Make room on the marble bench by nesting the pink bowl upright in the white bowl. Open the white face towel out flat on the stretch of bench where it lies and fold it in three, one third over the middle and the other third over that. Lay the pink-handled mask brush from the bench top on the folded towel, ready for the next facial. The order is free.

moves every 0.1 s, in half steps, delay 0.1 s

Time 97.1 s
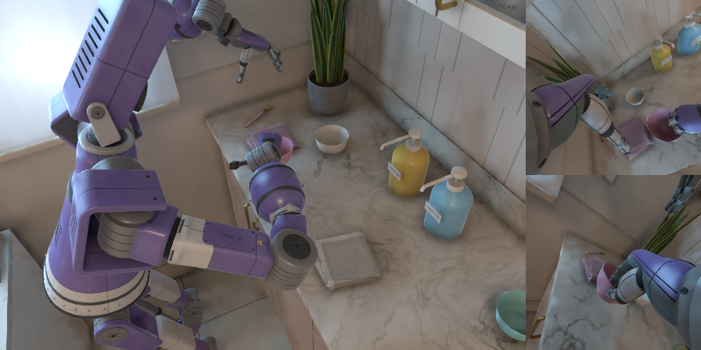C545 R490722484504594534511466593000t516538624i521555625m504550625r488552621e499687372 L485669510500600500408500461096t515512623i521394624m504394625r487393622e398641537

R570496553499518498500
R570496551502518499500
R572494552502518499500
R572496552500518500500
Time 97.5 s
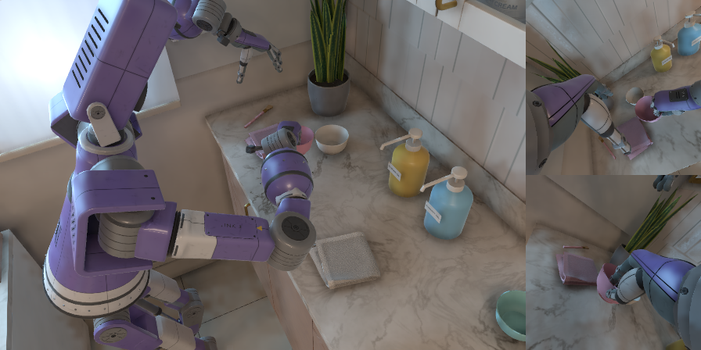C545 R505721495508594533523466591000t516538624i521555625m504550625r488552621e499685383 L485669510500600500408500461096t515512623i521394624m504394625r487393622e398641537

R570496551499518498500
R565500549501516497500
R559504545502514499500
R549512535e492480548
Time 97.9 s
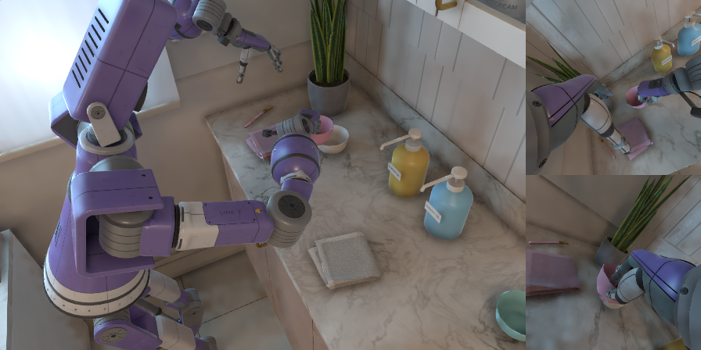C545 R519721505512594532533466588000t516538624i521555625m504550625r488552621e497683396 L485669511500600500408500461096t515512623i521394624m504394625r487393622e398641537

R540516528t499515494m500495497r500499500e495474538
R533520522e491482535
R528524519
R521526516r500497499
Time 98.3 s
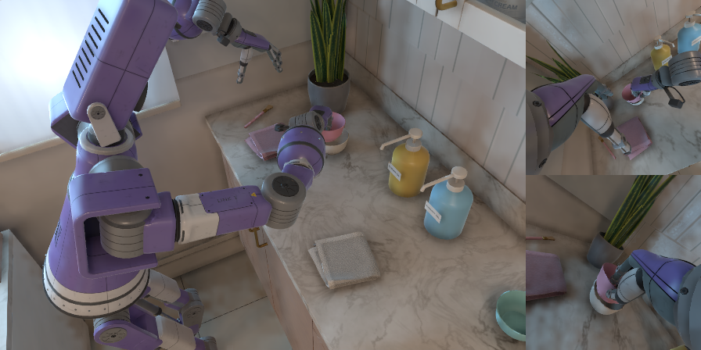C545 R527725512512594532535466587000t515538624i521554625m504550624r488553622e495679403 L485668510500600500408500461096t515512623i521394624m504394625r487393622e398641537

R512530510e490502521
R506532504e495500515
R503530501e495502508
R502522499
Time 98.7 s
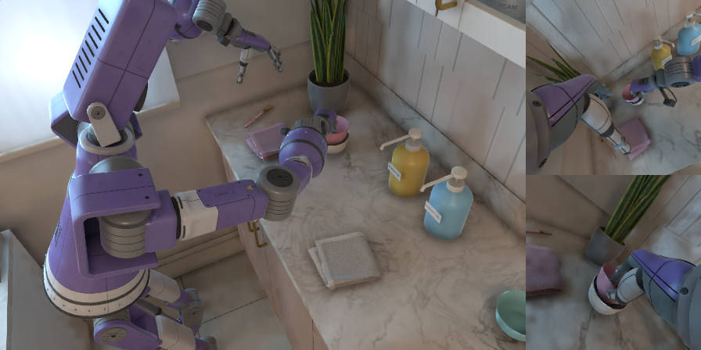C545 R529731513513594532535466587000t515538624i521554625m504550624r487552622e493679407 L485669510500600500408500461096t515512623i521394624m504394625r487393622e398641537

R500518500
R500510500
hold
hold
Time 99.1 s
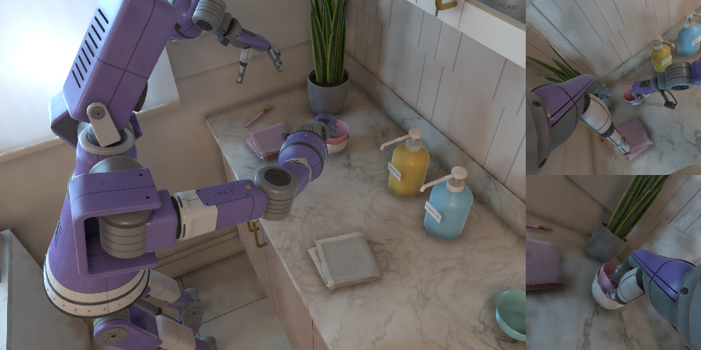C545 R529734513513594532535466587000t515538624i521554625m504550624r487552622e492681407 L485669510500600500408500461096t515512623i521394624m504394625r487393622e398641537

hold
R500502500
R500504500
R500508500
R500500500
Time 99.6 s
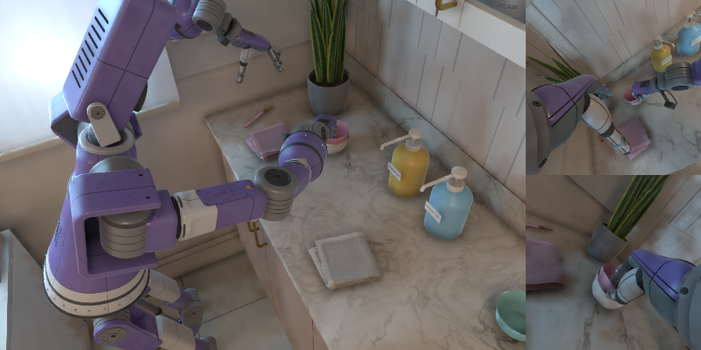C545 R529734513513594532535466587000t515538624i521555625m504550624r487552622e492681408 L485669510500600500408500461096t515512623i521394624m504394625r487393622e398641537

hold
hold
hold
hold
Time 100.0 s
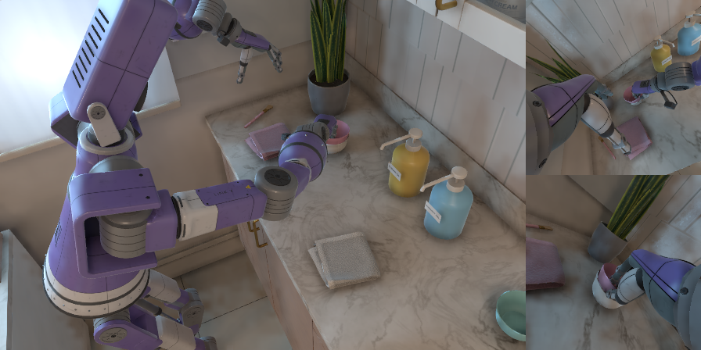C545 R529734513513594532535466587000t515538624i521555625m504550624r487552622e492681407 L485669510500600500408500461096t515512623i521394624m504394625r487393622e398641537

hold
Rt499508497i500495498m500497498r500498499
Rt500501500i500499500m500499500r500499500
Rt500499500i500501500m500501500r500501500
Rt500499500i500502500m500502500r500502500
Rt500499500i500502500m500503500r500503500
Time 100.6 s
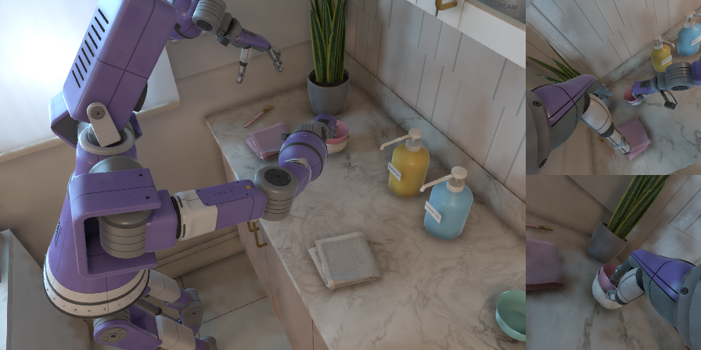C545 R529734513513594532535466587003t516536624i521556626m504551625r487553622e492681407 L485669510500600500408500461096t515512623i521394624m504394625r487393622e398641537

Rt500498500i500503500m500503500r500503500
Rt500492500i500508500m500511501r500511500
Ri500507500m500511501r501509499
Rt500496500r500508500
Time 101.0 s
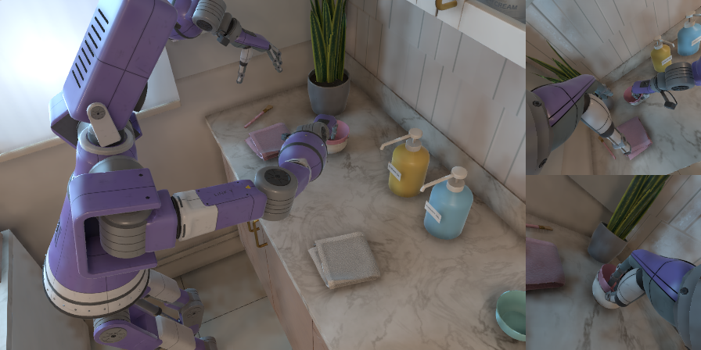C545 R529734513513594532535466587017t515530624i521563625m504561625r487562622e492681407 L485669510500600500408500461096t515512623i521394624m504394625r487393622e398641537

Rr500503500
hold
Rm500501500
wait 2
R499486498t500496500i500504500m500504500r500504500 L505510492500502500500t500495501i500505501m500505500r500505500
R498472494 L510522481t500490501i500510501m500511500r500511500
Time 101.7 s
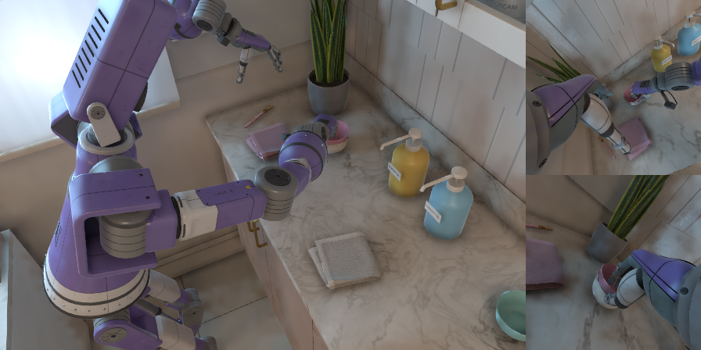C545 R529733513513594532535466587022t515529624i521566626m504566626r487566622e493680407 L485669510500600500408500462096t515511623i521396625m504395625r488395622e398641537

R496458489 L516532473499504498500t500489501i500512501m500512500r500512500
R494452483 L520540467501506497500t500487500i500512500m500512500r500512500
R489454474 L519542465501508497500t500488500i500511500m500512500r500512500
R486458467 L521544465501508497500t500488500i500511500m500512500r500512500
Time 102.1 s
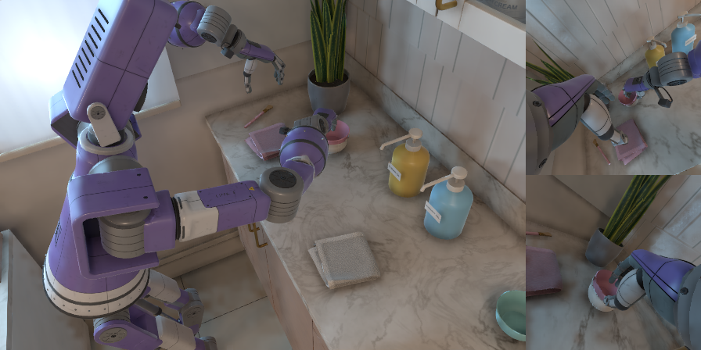C545 R528724510513594532535465587028t515525624i521569626m504569626r487569622e497676401 L489677504501600500406501465068t515495624i521412626m504411625r488411622e403643536

R483468459 L519542465501506497500t500487500i500511500m500512500r500512500
R481474454500500500500 L521542465499506498500t500489500i500511500m500512500r500512500
R481482441 L521542465499506498500t500490500i500512500m500512500r500512500
R481492430500502500500 L519540465501506497500t500492500i500506500m500505500r500505500
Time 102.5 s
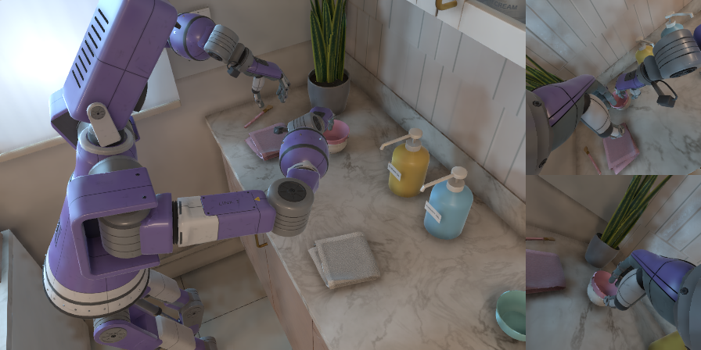C545 R524718498514594532535465587028t515525624i521569626m504569626r487569622e501675389 L493686496503600500405503470036t515479625i521428626m504428625r488428622e408645536

R481506413500504500500 L519542465501506497500t500498500i500505500m500504500r500504500e528508494
R481520401502504499500 L521542465499508498500t500497500i500502500e531508491
R481526396502504499500 L521542465499508498500t500495499i500505499m500503499e531512491
R481528394502504499500 L521544465501506497500t500498500i500501500m500501500e533516490
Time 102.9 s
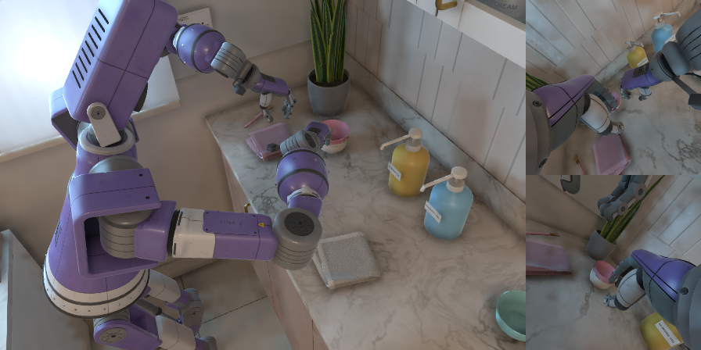C545 R520721481515593533538464585028t515525624i521569626m504569626r487569622e501680369 L497694489504600501403504474029t515476624i521432625m504431625r488430622e415648534

R482528398 L519544465501506497500i500499500e533518490
R481528396500504500500 L519542465501506497500e531518491
R483528394502504499500 L519542465499506498500e534520488
R483526395502504499500 L522540467501506497500e530520489
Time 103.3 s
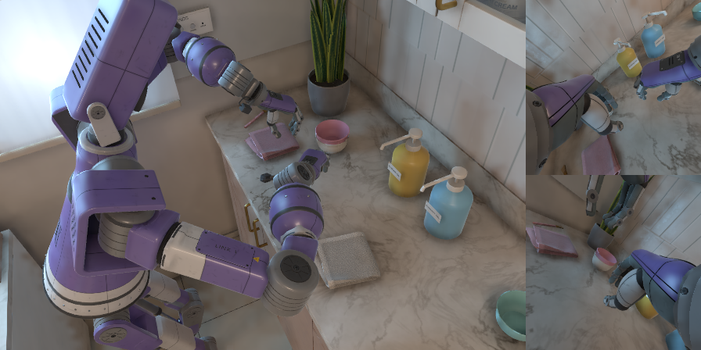C545 R517727457517592534540462583028t515525624i521569626m504569626r487569622e496683348 L502704482505600501402505479029t515475624i521431625m504431625r488431622e422651531

R483530395503504501500 L521544465501506497500e533522486
R482526398502504499500e444502405 L521542465501508497500e532520484
R481528396502504499500e434510407 L519544465499508498500
R482526398502504499500e427508411 L520540467499506496500
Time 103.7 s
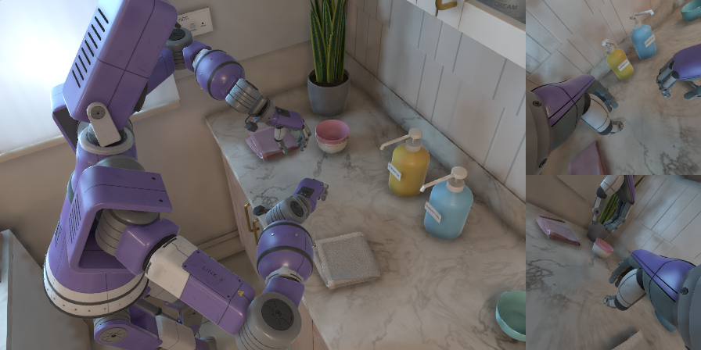C545 R513731438519592535542460582028t515525624i521569626m504569626r487569622e485684328 L506711475507600501402507484029t515475624i521431625m504431625r488431622e429656528

R481528396502504499500e422500415 L519544465501506497500
R483526400502504499500e423486424 L519540465501506497500
R487522417e439480443 L515534471499506498500
R490518438500502500500e453484459 L512524481499504498500
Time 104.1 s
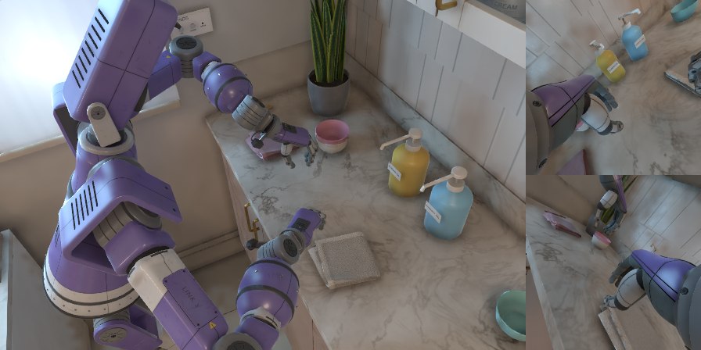C545 R510736418520591536544459580028t515525624i521569626m504569626r487569622e471682312 L510719469508600501401508488029t515475624i521431625m504431625r488431622e435660524

R495510468 L507514491
R498504488
L500500500
hold
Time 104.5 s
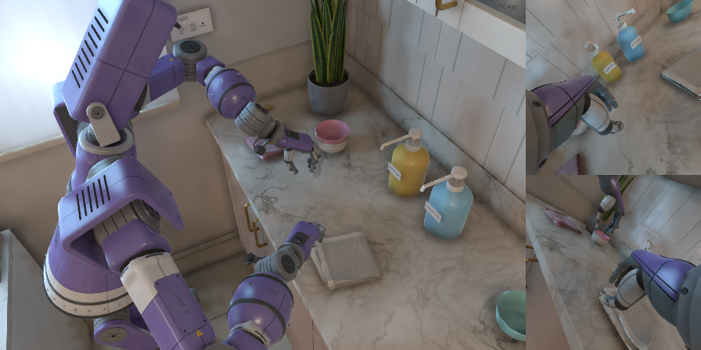C545 R510738414520591535544459580028t515525624i521569626m504569626r487569622e467681309 L511721467509600501401509488029t515475624i521431625m504431625r488431622e436662523

hold
L500500500
R501508502
R503520501
R504530501
R506536500
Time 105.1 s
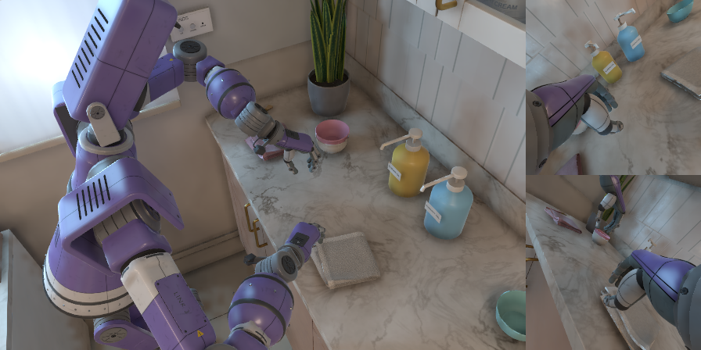C545 R510740414520591535544459580028t515525624i521569626m504569626r487569622e467684310 L511721467509600501401509488029t515475624i521431625m504431625r488431622e436662523

R506534498500502500500
R504524499
R502514499
hold
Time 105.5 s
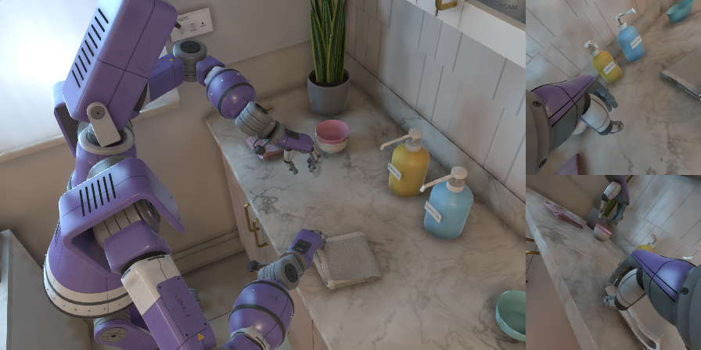C545 R511746414520591535545459579028t515525624i521569626m504569626r487569622e466688311 L511721467509600501401509488029t515475624i521431625m504431625r488431622e436662523

R500502500
hold
hold
hold
R500504500e496508501
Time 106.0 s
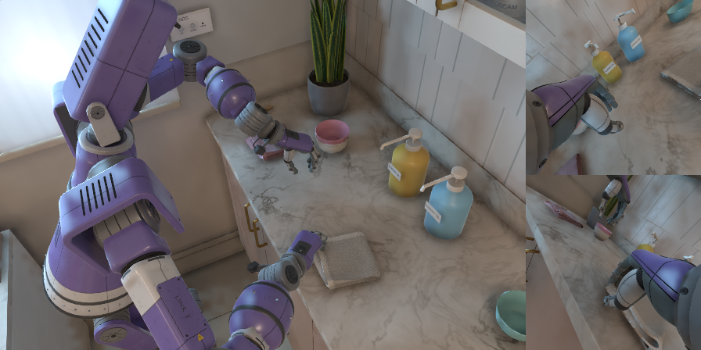C545 R511747414520591535545459580028t515525624i521569626m504569626r487569622e466688311 L511721467509600501401509488029t515475624i521431625m504431625r488431622e436662523

R500506500e494512502
R500500500
hold
Rt500498501
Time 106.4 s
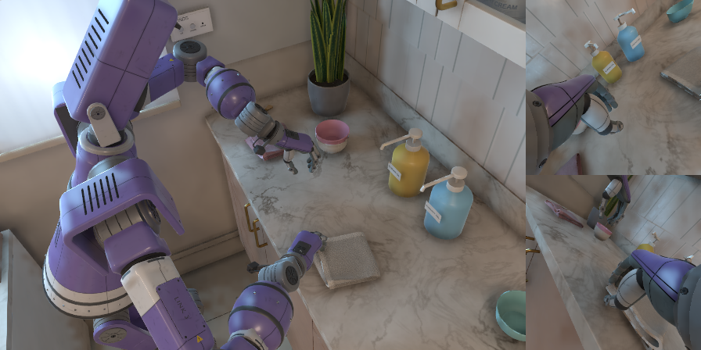C545 R511747414520591535545459580028t515526624i521569626m504569626r487569622e465689311 L511721467509600501401509488029t515475624i521431625m504431625r488431622e436662523

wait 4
R500500500t499499500
hold
R500498500
hold
hold
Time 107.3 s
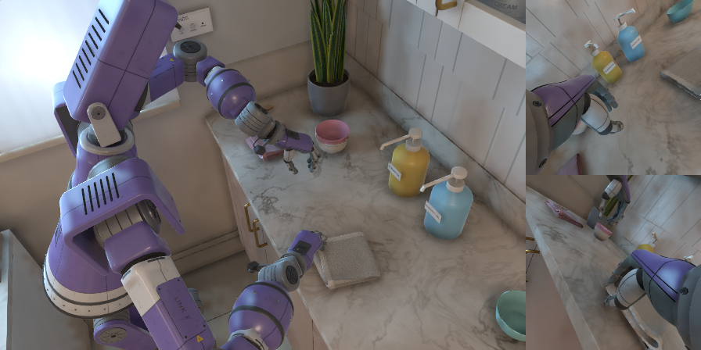C545 R511746414520591535545459580029t515525625i521569626m504569626r487569622e465689311 L511721467509600501401509488029t515475624i521431625m504431625r488431622e436662523

hold
R508500504
R515500505
R519500506500498500500
R519500506
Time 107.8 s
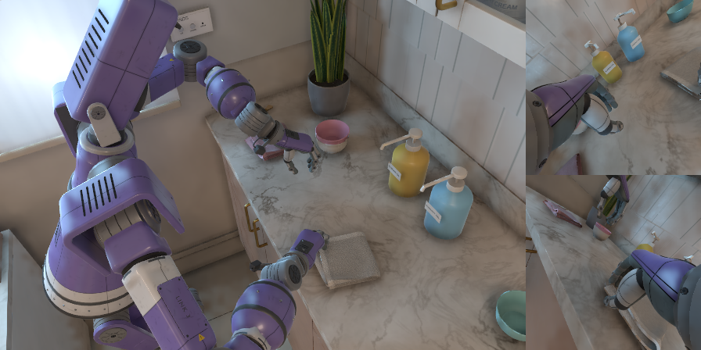C545 R513746415520591535544459580029t515525625i521569626m504569626r487569622e467689312 L511721467509600501401509488029t515475624i521431625m504431625r488431622e436662523

R519498506e510502509
R517494505501500502500e507502508
R512492504e508498504
R508494504e507496502
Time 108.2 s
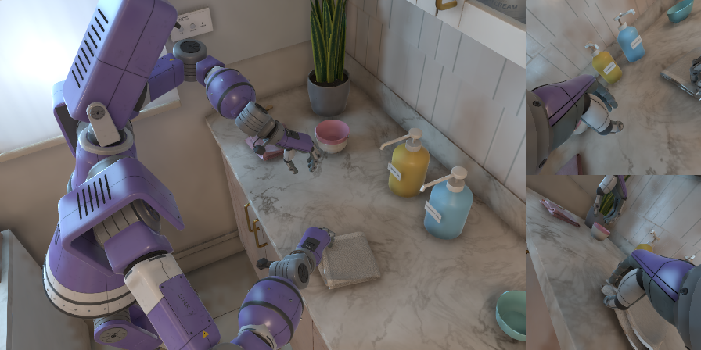C545 R516745416520591536544459580029t515525625i521569626m504569626r487569622e469689314 L511721467509600501401509488029t515475624i521431625m504431625r488431622e436662523

R503496501
R502496499
hold
hold
R505500502
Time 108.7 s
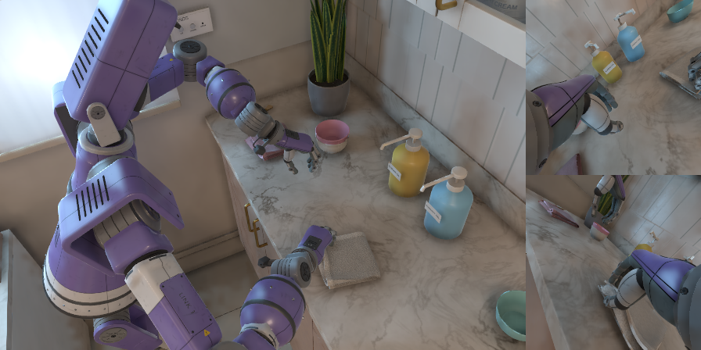C545 R517745416519591536544459580029t515525625i521569626m504569626r487569622e469688314 L511721467509600501401509488029t515475624i521431625m504431625r488431622e436662523

R508500504
R510500503
R508502504
R505500502
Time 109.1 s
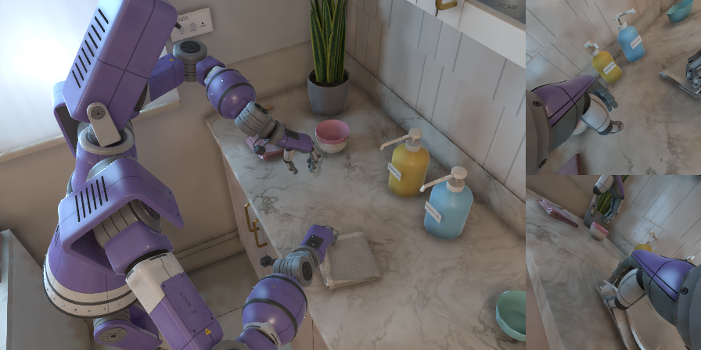C545 R518745416519591536544459580029t515525625i521569626m504569626r487569622e470688315 L511721467509600501401509488029t515475624i521431625m504431625r488431622e436662523

hold
hold
hold
Rt500506500i500494500m500494500r500495500
hold
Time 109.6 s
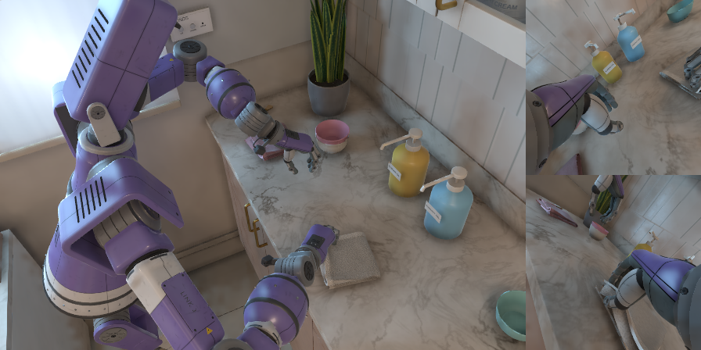C545 R519745417519591536544459580026t515526625i521567626m504567626r487568622e470688315 L511721467509600501401509488029t515475624i521431625m504431625r488431622e436662523

Rt500506500i500494500m500494500r500495500
Rt500505500i500494500m500494500r500495500
Rt500505500i500494500m500494500r500495500
Rt500506500i500493500m500494500r500494500
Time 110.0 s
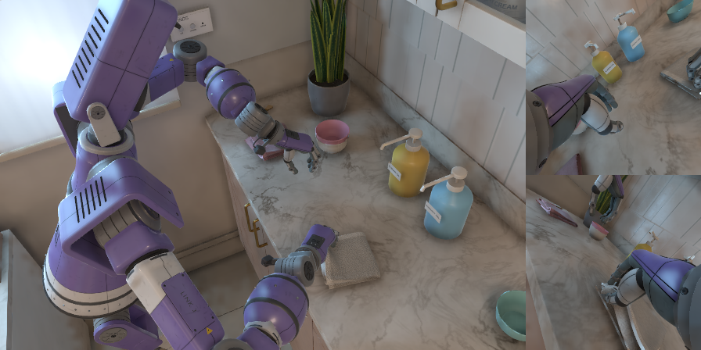C545 R519745417519591536544459580011t514533625i521559626m504559626r487560622e470688315 L511721467509600501401509488029t515475624i521431625m504431625r488431622e436662523

Rt501506499i500493499m500493499r500494500
Rt501507499i500492499m500493499r500494500
Rt501504499i500492499m501493499r500494500
Rt500503499i499492498m501492499r500494500
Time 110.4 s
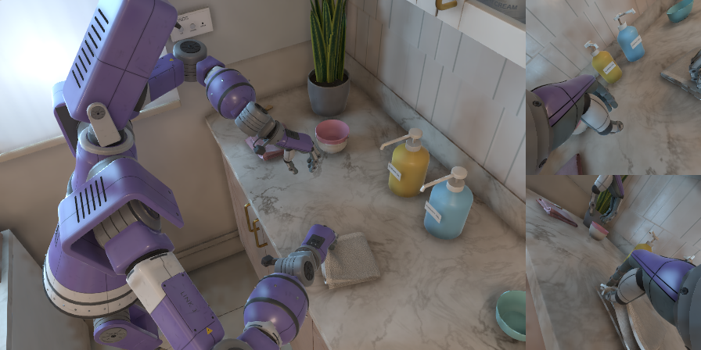C545 R519745417519591536544459580007t515533626i522555627m504555627r487553622e470688315 L511721467509600501401509488029t515475624i521431625m504431625r488431622e436662523

Ri499491498m500492499r500494500
Rt501512497m500496498
Rt502519495i499492497m501496496
Rt502523493i499489496m501495496
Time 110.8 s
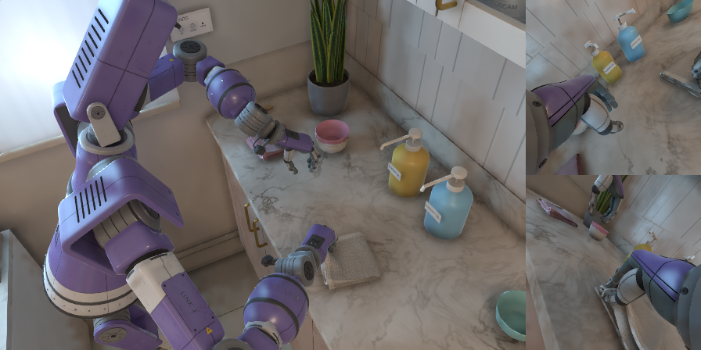C545 R519745417519591536544459580005t515532626i522552626m504553627r487548622e470688315 L511721467509600501401509488029t515475624i521431625m504431625r488431622e436662523

R503496501
R504486501
R507476502
R512468504
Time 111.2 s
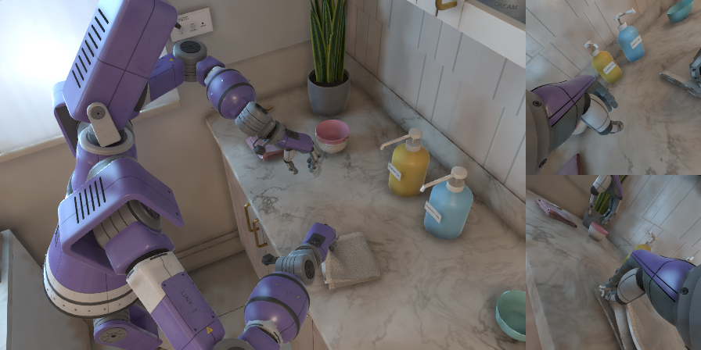C545 R520742417520591536544459580004t515533625i523552626m504553627r487548622e471687315 L511721467509600501401509488029t515475624i521431625m504431625r488431622e436662523

R512466504
R510472503
R505482502
hold
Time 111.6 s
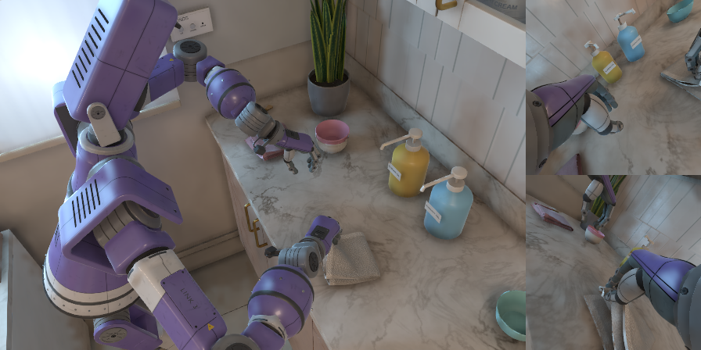C545 R522737418519591536544459580004t515533625i523552626m504553627r487548622e473684315 L511721467509600501401509488029t515475624i521431625m504431625r488431622e436662523

hold
hold
R497508499
R492518496
R486530497
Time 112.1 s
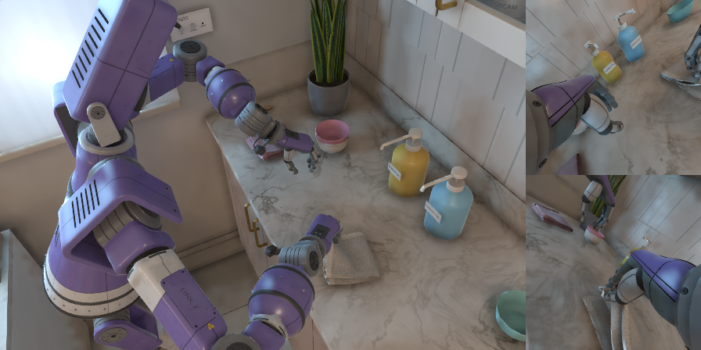C545 R521737418520591536544459580004t515533625i523552626m504553627r487548622e473685315 L511721467509600501401509488029t515475624i521431625m504431625r488431622e436662523

R485534495
R486530497
R490522497
R493512498
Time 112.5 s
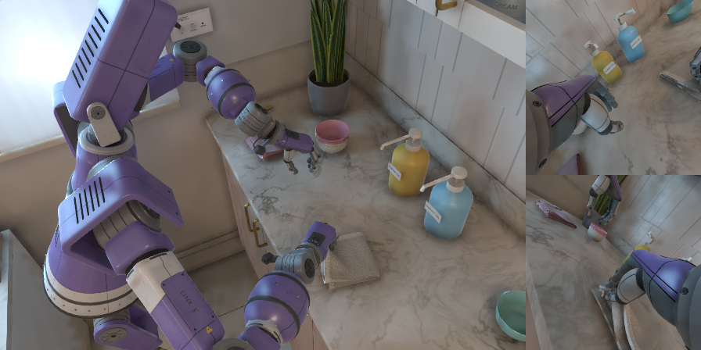C545 R518744417519591536544459580004t515533625i523552626m504553627r487548622e470688315 L511721467509600501401509488029t515475624i521431625m504431625r488431622e436662523

hold
hold
hold
Rt502518494i498491496m501495497r500501500
Rt501508497i498501499m500503498r500508500
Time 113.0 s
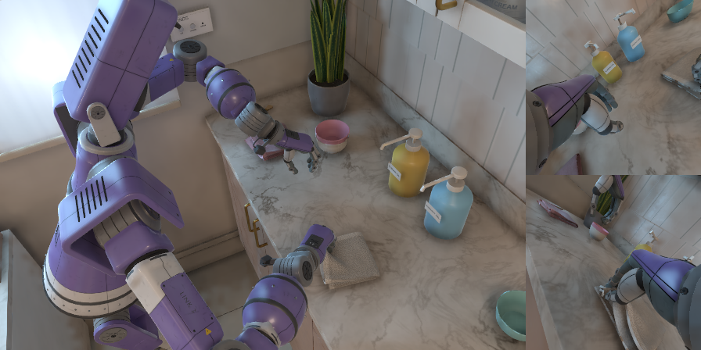C545 R518744416519591536544459580004t515533625i522552626m504553627r487548622e470688314 L511721467509600501401509488029t515475624i521431625m504431625r488431622e436662523

Rt500496498i499513500m500512499r500516500
Rt500491499i499515500m500513499r500518500
Rt501490500i499513499m500512500
Ri500506499m500505500r500507500
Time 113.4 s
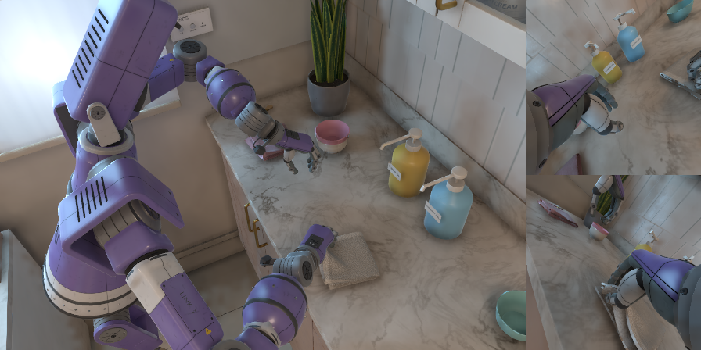C545 R518744416519591536544459580028t515526624i521568626m504569625r487567622e470688314 L511721467509600501401509488029t515475624i521431625m504431625r488431622e436662523

Rt500498500i500501499
hold
R497500499
R492500496
R485500495
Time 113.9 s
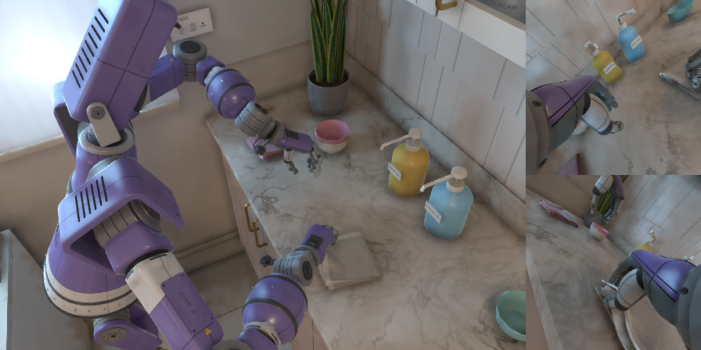C545 R518744416519591536544459580029t515525624i521568625m504569625r487569622e470688314 L511721467509600501401509488029t515475624i521431625m504431625r488431622e436662523

R478500493
R476502492
R476504492
R481506494
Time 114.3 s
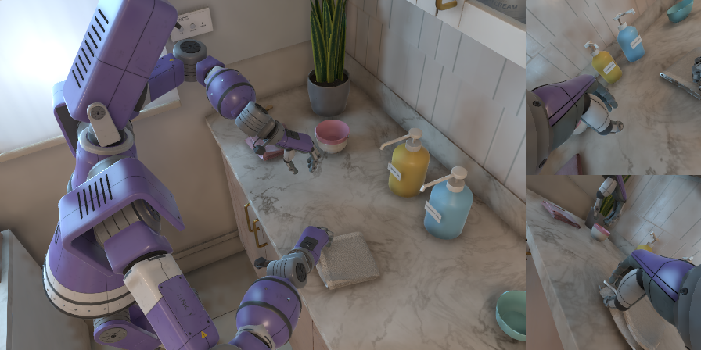C545 R513745415520591536544459580029t515525624i521568625m504569625r487569622e466688312 L511721467509600501401509488029t515475624i521431625m504431625r488431622e436662523

R487506494
R490504497
hold
hold
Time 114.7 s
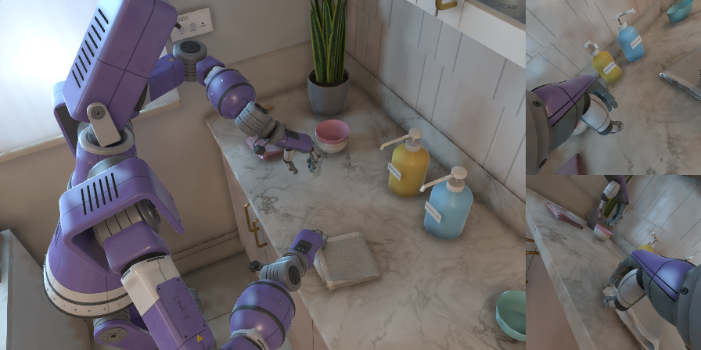C545 R511745414520591536544459580029t515525624i521568625m504569625r487569622e465689311 L511721467509600501401509488029t515475624i521431625m504431625r488431622e436662523

hold
R500502500
R500504500
R500506500
R500508500
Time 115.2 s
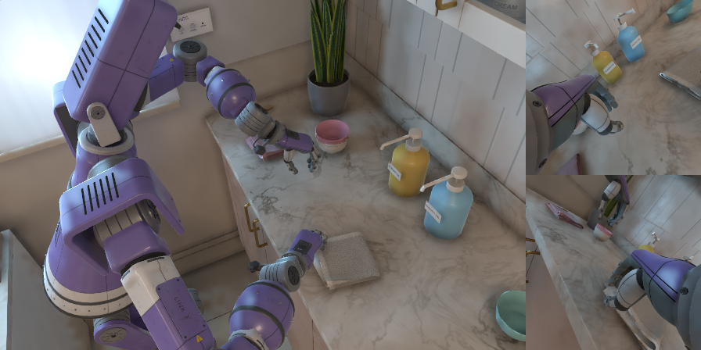C545 R511746414520591536544459580029t515525624i521568625m504569625r487569622e465689311 L511721467509600501401509488029t515475624i521431625m504431625r488431622e436662523

R500508500
R500506500
R500500500
Rt500500501
hold
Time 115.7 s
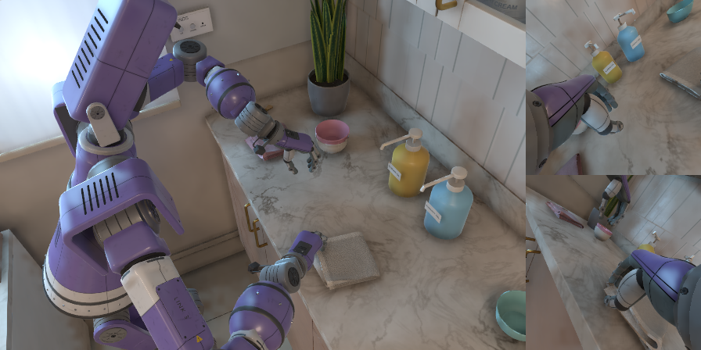C545 R511747414519591536544459580028t515525624i521568625m504569625r487569622e465689311 L511721467509600501401509488029t515475624i521431625m504431625r488431622e436662523

hold
hold
Rt500499500
hold
R500500500
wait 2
R505500502
R511500502
R514500503t500499500
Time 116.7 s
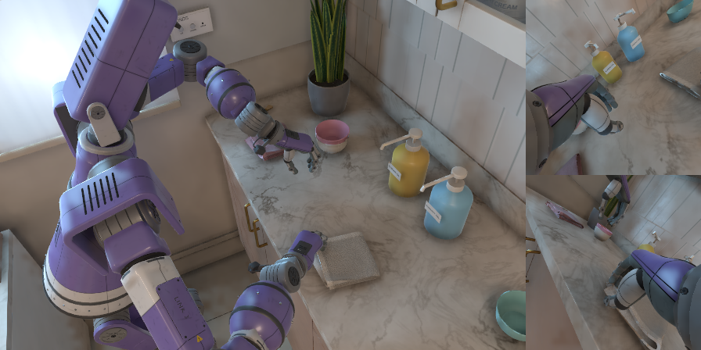C545 R511747414519591536545459580028t515525625i521568625m504569625r487569622e465689312 L511721467509600501401509488029t515475624i521431625m504431625r488431622e436662523

R516500503499500498500
R514498503
R514496503
R512494504
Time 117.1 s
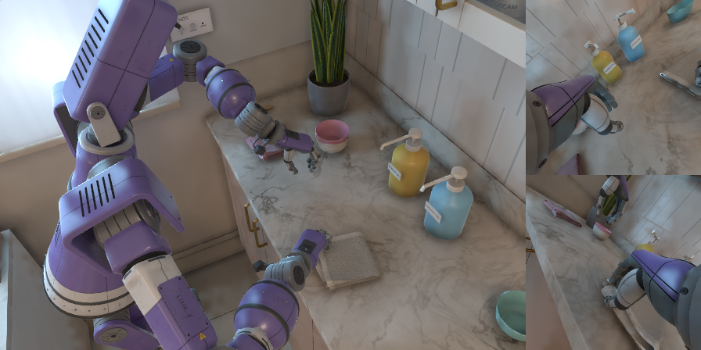C545 R514746415520591536544459580029t515525625i521568625m504569625r487569622e467689313 L511721467509600501401509488029t515475624i521431625m504431625r488431622e436662523

R507496502
Rt500501500
hold
hold
